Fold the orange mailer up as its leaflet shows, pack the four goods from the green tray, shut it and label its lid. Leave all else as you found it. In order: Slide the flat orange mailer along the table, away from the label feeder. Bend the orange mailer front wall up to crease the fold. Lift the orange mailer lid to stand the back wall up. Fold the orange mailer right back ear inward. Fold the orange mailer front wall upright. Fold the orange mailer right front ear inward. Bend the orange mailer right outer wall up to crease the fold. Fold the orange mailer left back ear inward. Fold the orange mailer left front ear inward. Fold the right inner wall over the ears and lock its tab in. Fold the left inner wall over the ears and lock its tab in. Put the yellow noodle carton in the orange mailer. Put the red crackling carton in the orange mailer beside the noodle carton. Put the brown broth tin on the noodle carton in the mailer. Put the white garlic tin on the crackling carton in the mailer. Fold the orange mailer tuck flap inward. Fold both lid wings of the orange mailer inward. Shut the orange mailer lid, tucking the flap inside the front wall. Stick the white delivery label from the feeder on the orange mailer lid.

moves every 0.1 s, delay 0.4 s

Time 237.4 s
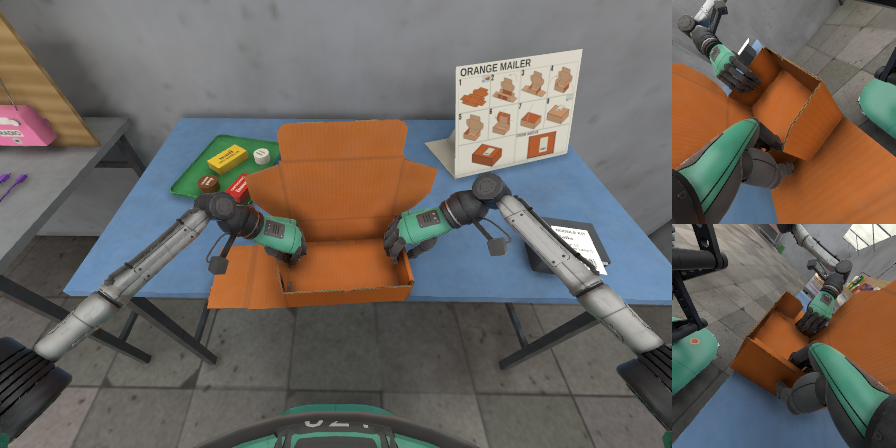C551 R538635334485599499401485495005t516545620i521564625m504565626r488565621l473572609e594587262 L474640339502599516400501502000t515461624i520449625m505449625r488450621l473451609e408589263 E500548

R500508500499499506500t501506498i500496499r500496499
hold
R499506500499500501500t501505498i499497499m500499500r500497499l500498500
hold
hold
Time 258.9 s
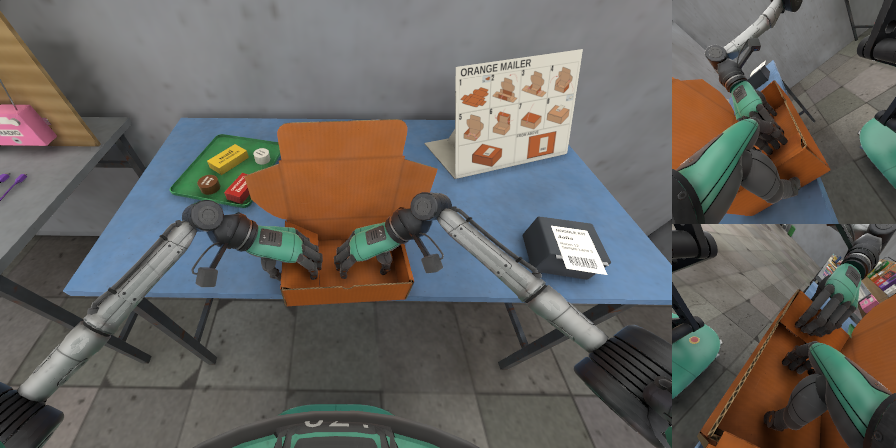C551 R517641329499600500400499495075t515502625i521592625m504592625r487593622l472594608e586590266 L479633324515599501401515495053t515483624i521416625m504415625r488419622l473417609e408593253 E500548

L497507502500500503500t499496499i500505500m500503500l500503500
L497506502500500503500t500495499m500503500l500503500
Rm500501500 L497506502500500503500t500495499i499504500m500503500r500501500l500503500
L497505501500500503500i500504500
L497505501499500503500t500497500i500504500m500502500l500502500
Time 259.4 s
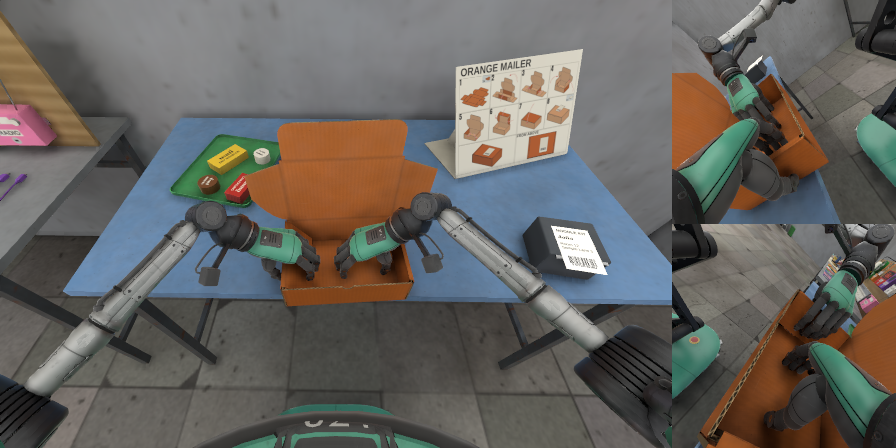C551 R517642329499600500400499495075t515502624i521592625m504592625r487593622l472594608e586590266 L477636325513599501401513495045t515479624i521420625m504418625r488422622l473420609e409593254 E500548

Lt500496500i500505500m500502500r500501500l500502500
L498502502t501495500i500506500m500503500l500502500
L497500501t501494499i500506499m500503500r500502500l500502500
Lt501493499i500507499m500504500l500503500
Rt498510501 L497499501t500492498i500509498m500504499r500502500l500503500
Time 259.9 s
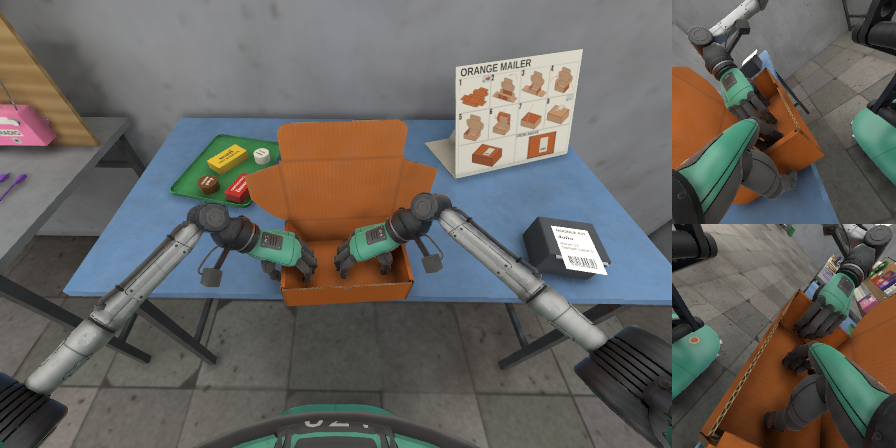C551 R517642329499600500400499495075t515502624i521592625m504592625r487593622l472594608e586590265 L476638325508600500400508495035t515473623i521424625m504422625r488423622l473424609e409593255 E500548

Lt500493498m500504499r500502500l500503500
L497499501t500492497i500509498m500504499l500503500
L497499501t500492497i499510498m500504499r500502499
L496498502t500491497i499511498m500505499r500503499
Rt498509501 L496498502i499512498
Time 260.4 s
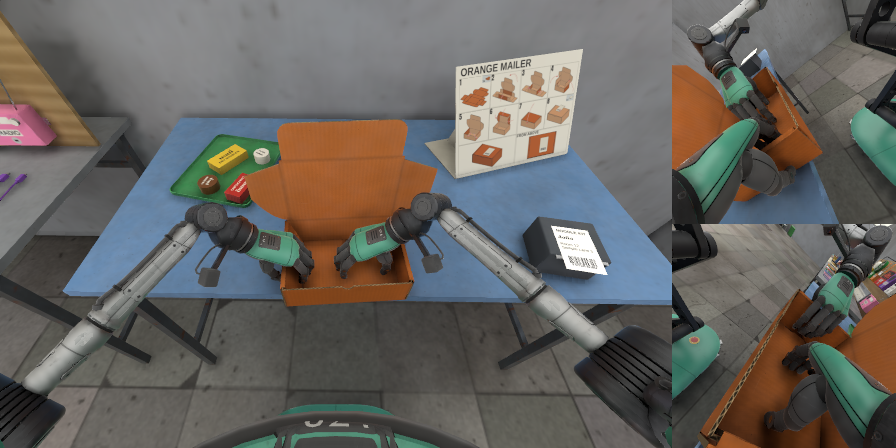C551 R516641329499600500400499495075t515502624i521592625m504592625r487593622l472594608e586590265 L475638325508600500400508495026t516467623i521427625m504426625r488425622l473428609e408593255 E500548

L496498502t501491498i500513498m500506499
Lt501489497i500514497
Rm500499500 Lt501488496i500515496m500507498r500502500l500501500
Lt501486495i500516496m500508498l500502500
R500510499t499506500 Lt502485495
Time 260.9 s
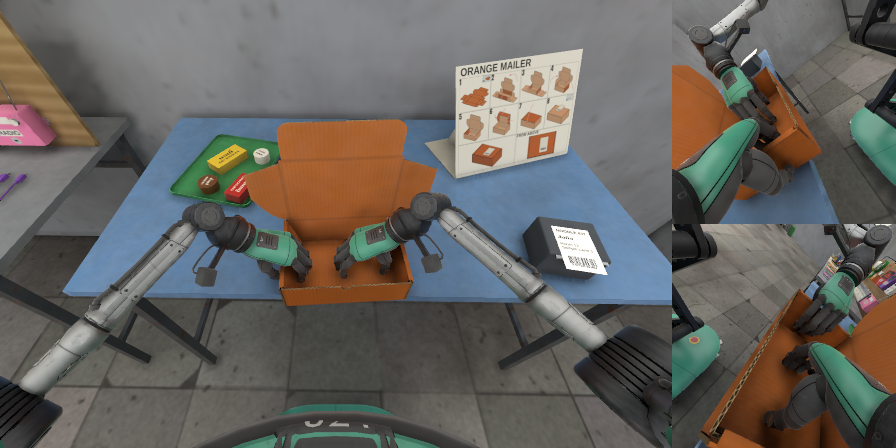C551 R516641329499600500400499495074t515503625i521592625m504593625r487593622l472594608e586590265 L474637325508600500400508495023t515465622i521428625m504427625r488427621l473430609e408593254 E500548

Lt502484494i499517496m500508498r500502500
L498499501t502483494m500508498r500503500
Rt498505500 Lt502482493i499518495m500509497l500501500
Lt502480492i500519495
Lt502479491m501510497r500504499l500502500
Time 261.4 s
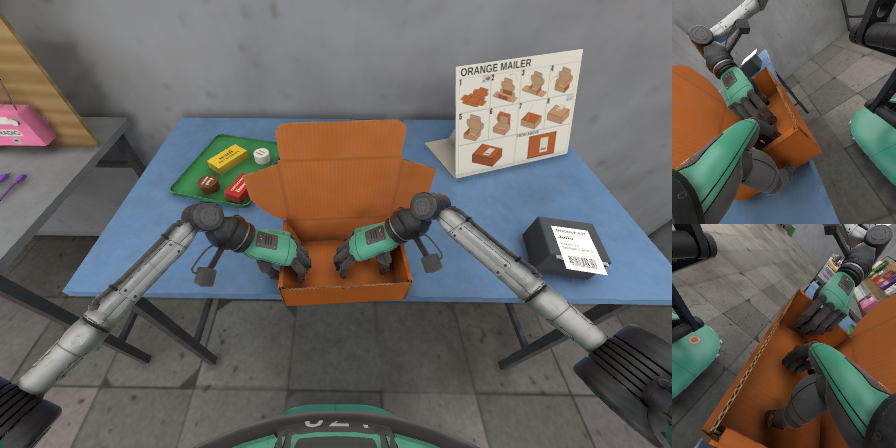C551 R516641329499600500400499495073t515504625i521592625m504592625r487593622l472594608e586590265 L474637325508600500400508495021t515465622i521429625m504428625r488428621l473432609e407592254 E500548

L499499501t502478491i499519494
Rt498505501 L501499501
Rm500501500 L502500501t503477490i499518494m500508498r500503500l500501500
L504500501
L505500502t503476489i500516495r500502500l500502500
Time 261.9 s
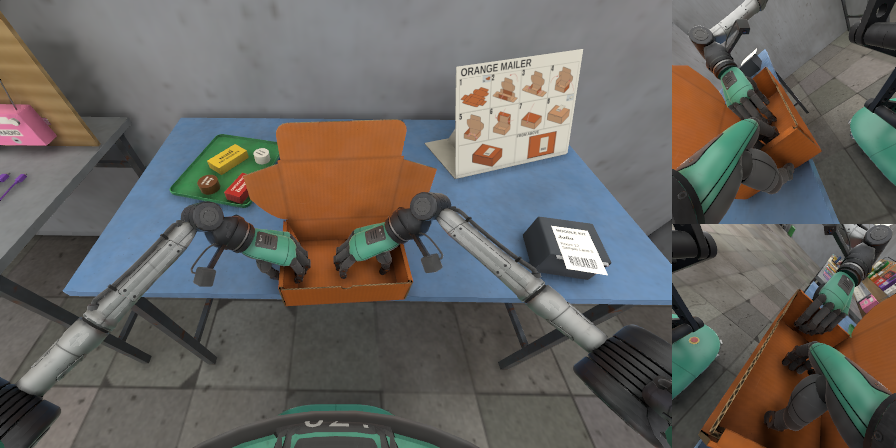C551 R516641329499600500400499495074t515503624i521592625m504591625r487593622l472594608e586590265 L473637325508600500400508495017t515463622i521431625m504431624r488431621l473433609e407592254 E500548

L506500502r500502500
L507500501t501486495i500508498m500502499r500501500l500501500
L507501501t500499500i500499500m500499500r500499500l500499500
Rt500505500i500499500 L507501501t500501500i500498500
R501510498t501507500i500497500m500498500 L507502501i500497500m500497500r500497500l500497500
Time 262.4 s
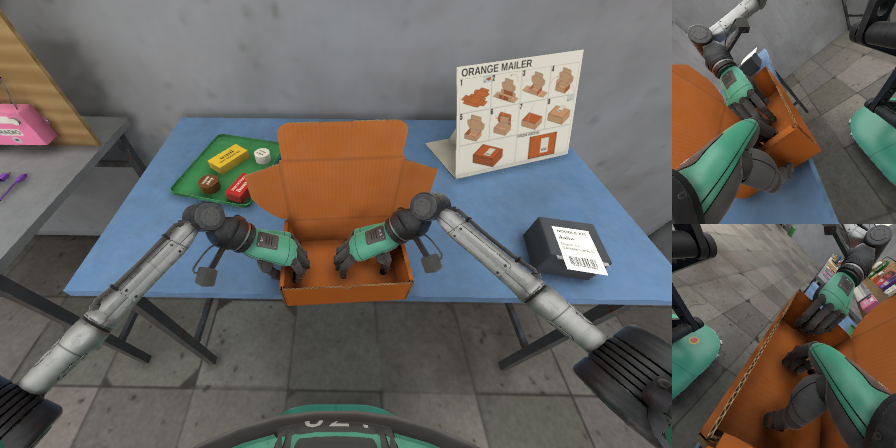C551 R517642329499600500400499495076t515501625i521592625m504592625r487593622l472594608e587590266 L474637325507600500400507495010t515462622i521437624m504436624r488435621l473435609e408593255 E500548

Rt501512501i500494501m500497500 Lt500497499i500499500m500499500r500499500l500499500
Rt501514501 L503502501500500500500t500496499l500499500
R502510499t501511501i500498500 L501501500t500502501i500501501m500502502r500502501
Rt501509501i500499500m500500501 L500500500t501495499i500500501m500498501r500503501l500501500
R501511499t501506501i500501500m500501500 L499500501t502486496i500504499m500501500
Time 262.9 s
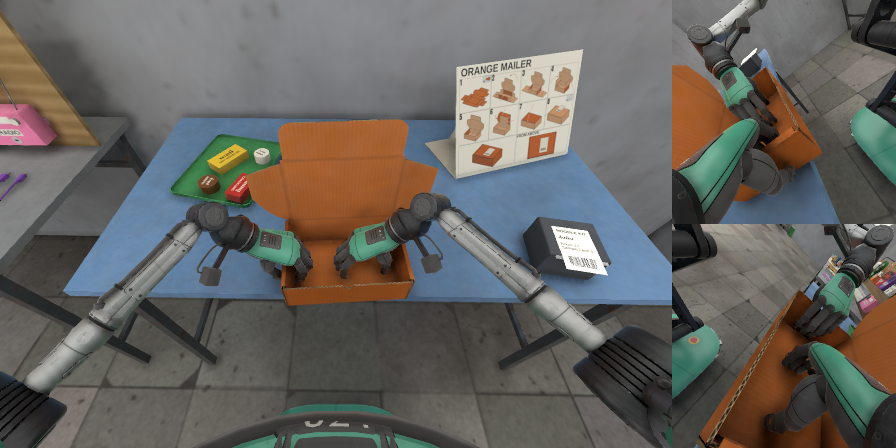C551 R516642329499600500400499495076t514499624i521590625m504592625r487593622l472594608e586590265 L476638326507600500400507495018t515468623i521435624m504434624r488433621l473433609e409593255 E500548

L498499501t503475491i500510497m500503498
Rt501504501i500502500m500502500 L498499501
R501510498 L499498501t503474488i499511496m500505498
Rt500504500 L499498501i499513495
L498498501t503474488i499516494m500507498r500503500l499503500
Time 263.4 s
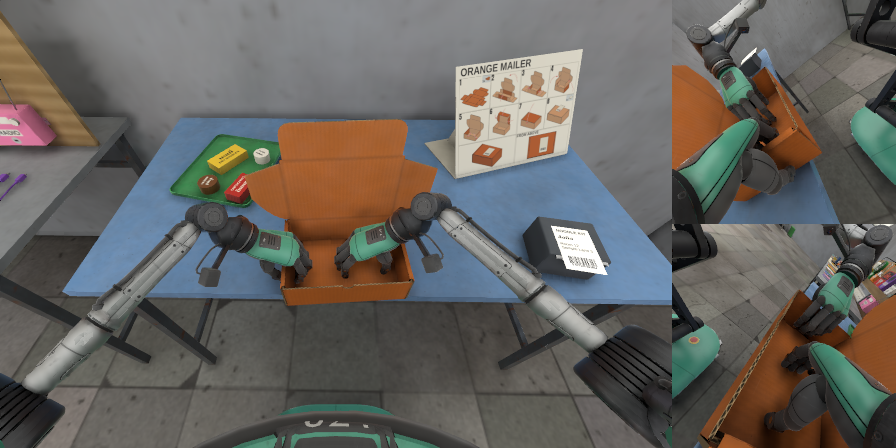C551 R516642330499600500400499495073t514501624i521588626m504589625r487593622l472594608e586590265 L475638325507600500400507495015t515466623i521437624m504434624r488436622l473434609e408593255 E500548

Rt500505500 L498498501
Li500516494m500507498r500504500
Rt500504501i500502500 Li500514495l500502500
Lt503477489i499515495m500506498r500505498
Lr500506498
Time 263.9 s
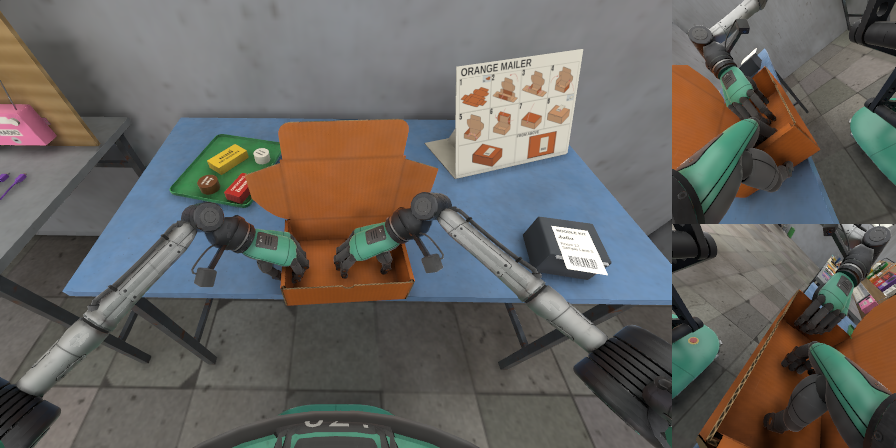C551 R516641329498600500400498495075t515500624i521589626m504591625r487593622l472594608e586590265 L473637325507600500400507495004t515458622i520440624m504439623r488438622l472436609e407592254 E500548

Lt503476488i499515494l500502500
Rt500503500
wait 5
L500498501
L500498502
hold
hold
L500498501
hold
hold
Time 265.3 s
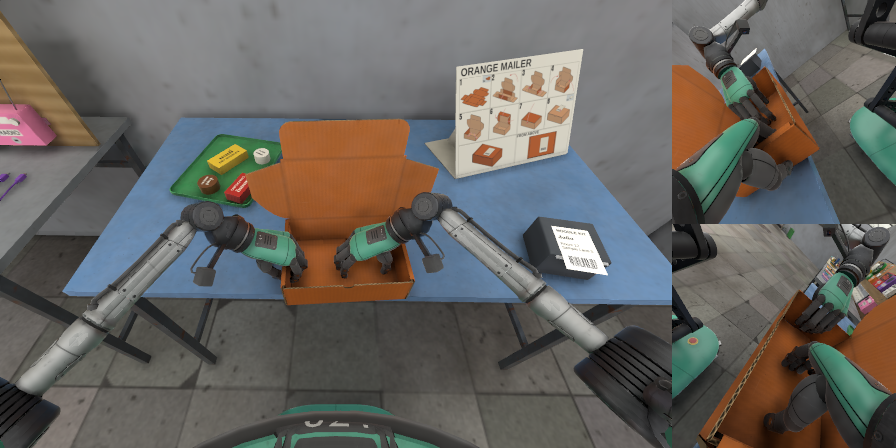C551 R516641329498600500400498495075t515500624i521590626m504591625r487593622l472594608e586590265 L473637325507600500400507496004t515459622i521440624m504440623r487440622l472439609e407592254 E500548

L499499501500500496500
L498500501500500493500t503476489m501506498l500502500
L498500501500500490500
L498501501500500490500
L498501501501499490500t503477489
L498501501501499490500
L498500501
L498499502500499496500
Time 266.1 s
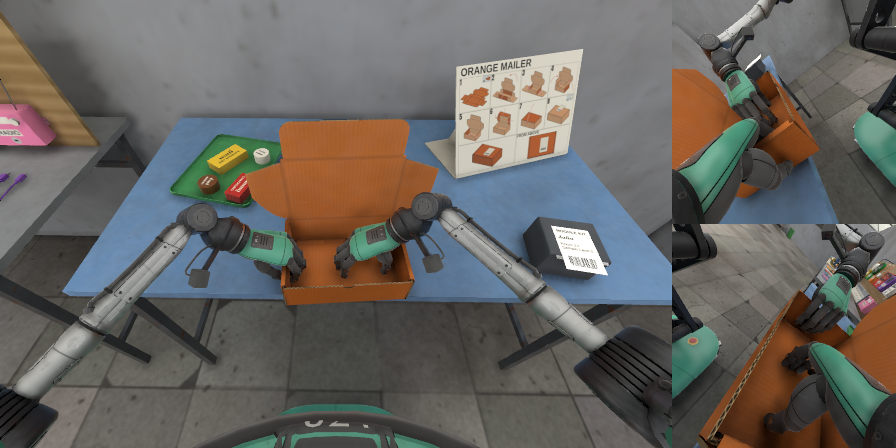C551 R516641329498600500400498495075t514500624i521590626m504591625r487593622l472594608e586590265 L473637325517599500402517496004t515459622i521440624m504440624r487440622l472439610e407593252 E500548

Rt501502501 L498499502500498497500i500513495m500504498l501504499
hold
hold
L499501502t502480491i499512495r501503499l500502500
Rt501503501 L499503502t501482493i499511496m500503499
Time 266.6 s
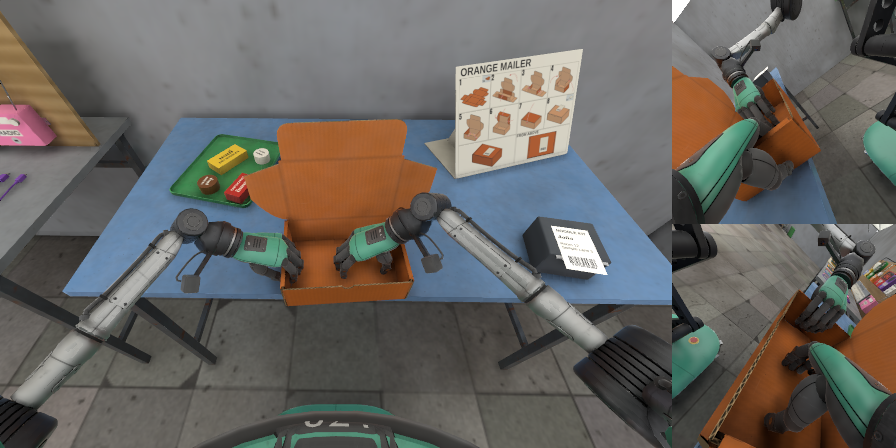C551 R516642329499600500400499495075t514501624i521591626m504591625r487593622l472594608e586590265 L473638325525597501403525498004t515460623i521441624m505440624r487441622l472437610e407594251 E500548

Rt501505501i500499500 L498506501t501484493i499510496m500502499
Rt501507501m500499500 L498509501t501485494i499509497r500502499
R501511499t501510501i500497500 L498511501t501486495
Rt502501500i500502500m500501500 L498513501t500487495
Rt502501500 Lt501485495i500507498m500502500l501502500
L498514501t501486495i500506498
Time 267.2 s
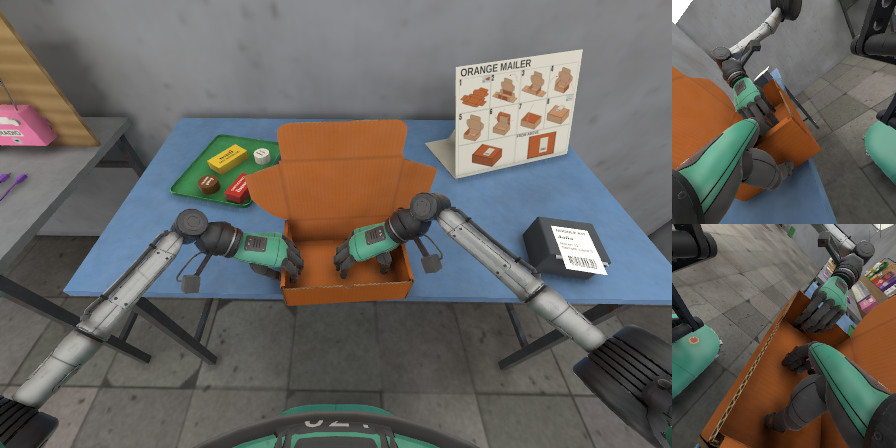C551 R516642330499600500400499494075t514501624i521590626m504591625r487593622l472594608e586590266 L473638326526597502403526498005t516460623i521441624m504440624r488441622l472437609e408594251 E500548

Rt503502500 Lm500501500
hold
Rt504503501m500502500 L498513501
Rt504503501
hold
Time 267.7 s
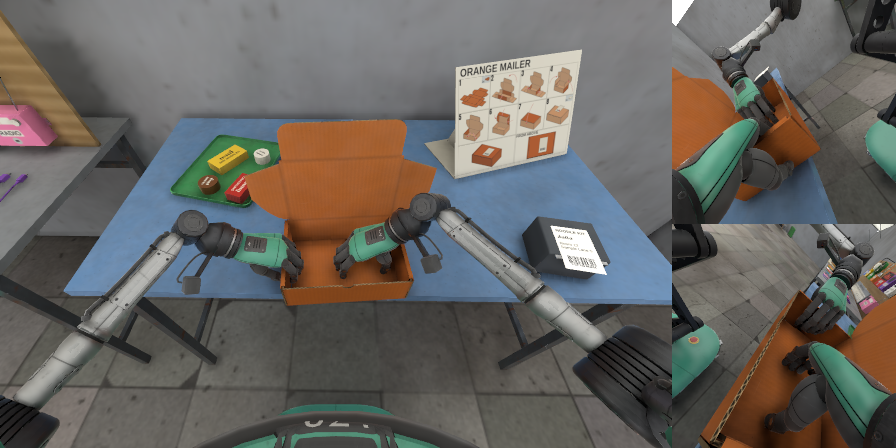C551 R516642330499600500400499494076t513500624i521592626m504591625r487593622l472594608e586590266 L473639326526596502404526498005t516460623i521440624m504440624r488441621l472435610e408594251 E500548

Rt505504501 L498512501
R501507499 L499507500l501502499
R501503499 L500501499
R501493500t505504501 L500500499
R501480500t505504501 Ll499500500
R501462500m500499500
R503450500499501502500t499501500m500498500r500498500l500499501
R511451498499501503500t497501500i500501500m500499500 L501501502499500499500
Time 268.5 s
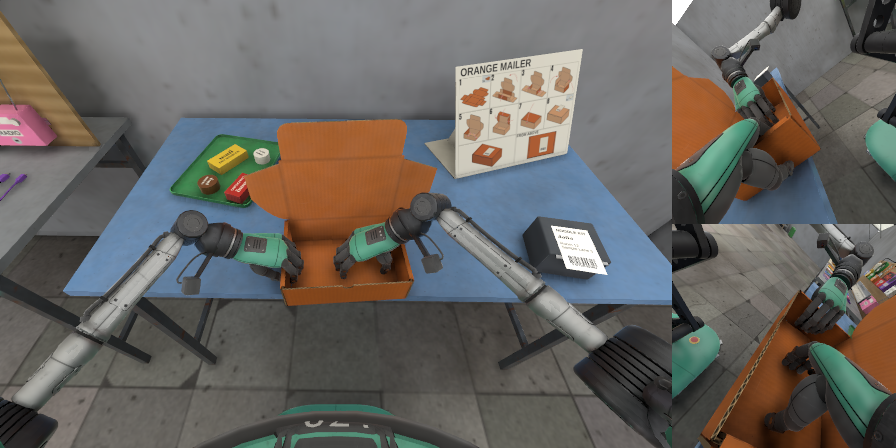C551 R516641329499600500400499494076t514502624i521592626m504592625r487593622l472594608e587590265 L473638325526597502403526497005t516460623i521440624m504440624r487440622l473436609e407594250 E500548

R522459494499502505500t497505500i500498500m500499500r500495500l500496501 L500501507
R536472488499503506500t498502499m500496500r500497500 L499501517500502500500
R547482484499505507500t499502499i500495499m500495500r500495500l500495501 L498501525500503500500
R553488481499505508500t499503499i500492499m500495500r500495500l500496501 L498501530500504500500t501488495i500509497l501501500
R552489481499505508500t500503500i500497500m500495500l500497500 L499501530500503499500
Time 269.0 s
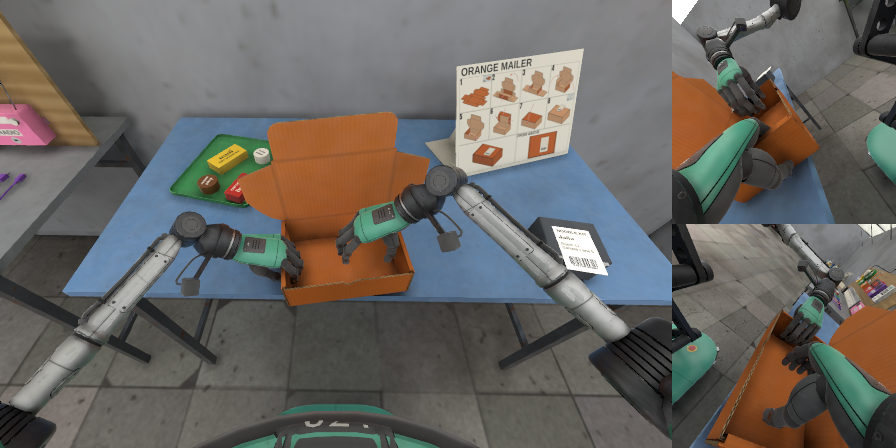C551 R519622328495600499400494495072t517505625i521592626m504591625r487591622l472592608e593586265 L473638326527596501404527496005t516459623i521439625m504439624r487440621l472436609e408594251 E500548

R535492487499503506500t500502500m500499500 L499501520500502499500
R515497495t500507500i500498500m500498500 Lt500489496i499507498m500502499
Rt500501500i500499500 L499501501t500492497i499506498
Rt500506500i500496500m500498500 L499501501500500500500t500494498i499504499m500501500r500501500
Rt500497500i500499500 Lt500498499i500502499
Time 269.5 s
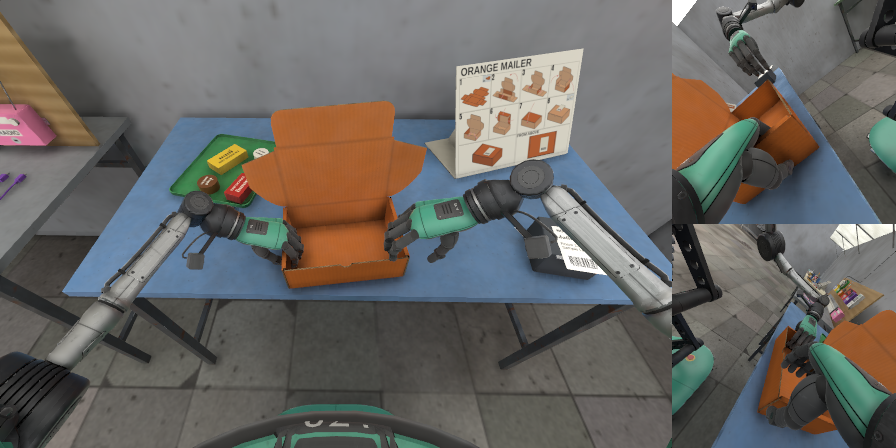C551 R539613321483598500402483502060t515510624i521585625m504586625r487585622l473586609e607580250 L472638337528596500404528501005t517459623i521439625m504439624r487441621l473436609e413592261 E500548

Lt500501500i501500500m500499500r500499500
Lt500501500i501499500m500499500l500498500
Ll500499500
Lm500499500r500499500l500498500
Lt500502500i500497500m500497500r500497500l500496500
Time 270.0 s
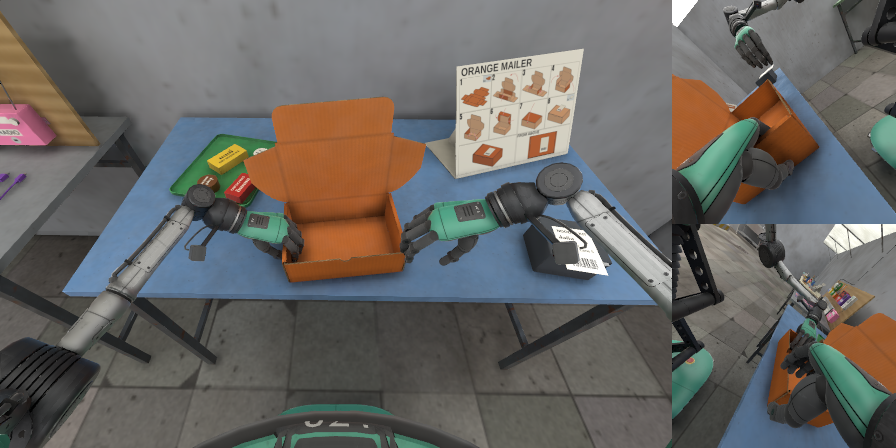C551 R543612319480598499402480504054t515515624i521583625m504583625r487584622l473586609e610579247 L472638339528596499404528502006t517459623i521438625m504439625r487441622l473437609e415592264 E500548

Lt500503500m500497500r500497500
Li500497500m500499500l500496500
hold
Lt500501500i500498500m500499500r500498500
Lt499506501i499496500m500498500r500496500l500499500
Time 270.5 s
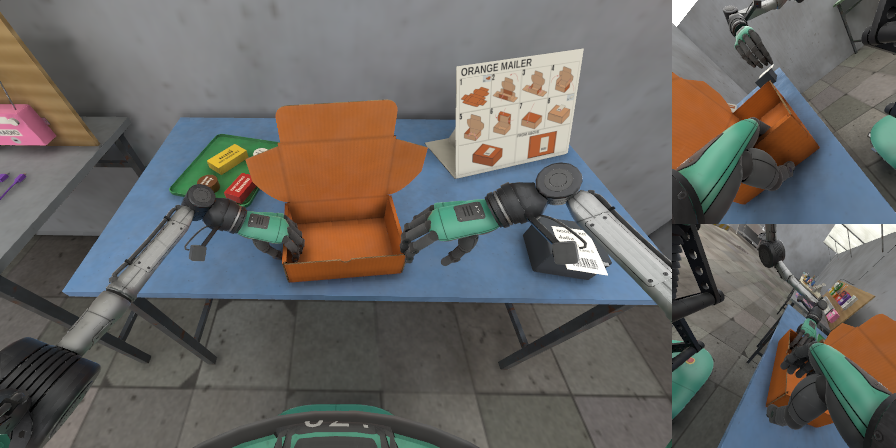C551 R543612319480598499402481504057t515511624i521583625m504583625r487584622l473586609e610579247 L472639339528596499404528501011t517462623i522435625m504437625r487438621l473433609e414592264 E500548

L501499499t499507501
L502494500500499502500t499511501i499492500m500494501r500494500l500496500
L504487500499499504500t499506501i500498501m500497501r500497500l500498500
L505476501499498505500t500508500i500496500m500494500r500494500l499495500
L506466500498498505500t500504500i500501500m500497500r500497500l499498500
L501457499499499500500t500506500i500498500m500494500r500495500l500495500
